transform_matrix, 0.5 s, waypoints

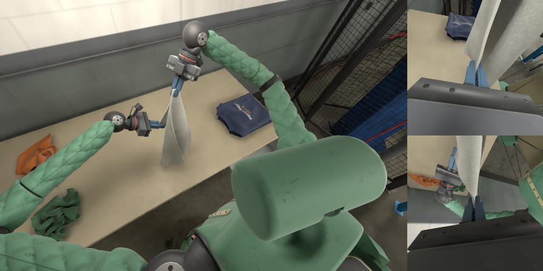R 588 -41 1332, -20 54 -82, -87 -49 -10, 3. L 640 7 1106, -19 -87 -46, -98 22 0, 3. Base. Camera 113 201 1828, 43 -38 -82, -56 -83 9
right matrix: 0.453 -0.868 -0.203 0.588 -0.689 -0.486 0.538 -0.041 -0.565 -0.104 -0.818 1.332; gripper: 0.003
left matrix: -0.099 -0.976 -0.194 0.640 -0.447 0.218 -0.867 0.007 0.889 0.001 -0.458 1.106; gripper: 0.003
base: 0.000 0.000 0.000

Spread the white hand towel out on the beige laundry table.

right matrix: 0.716 -0.660 -0.229 0.600 -0.519 -0.722 0.457 -0.052 -0.467 -0.208 -0.860 1.336; gripper: 0.001
left matrix: -0.102 -0.981 -0.163 0.650 -0.514 0.192 -0.836 0.031 0.852 -0.001 -0.524 1.121; gripper: 0.000
